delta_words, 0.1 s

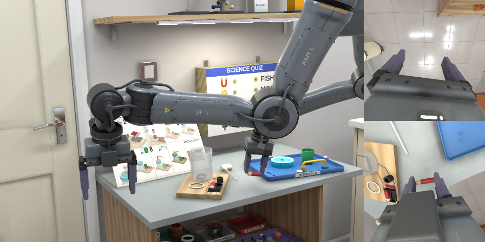R 249 506 1561, -14 97 19, 99 13 7, 49. L -178 341 947, -6 99 15, 96 1 28, 94. Base. Camera 570, -1 20 98, 100 4 0

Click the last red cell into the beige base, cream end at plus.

R left 34 up 12 near 17 tipaway 3 ccw 17 tipleft 3 close 10 L right 0 B500500500
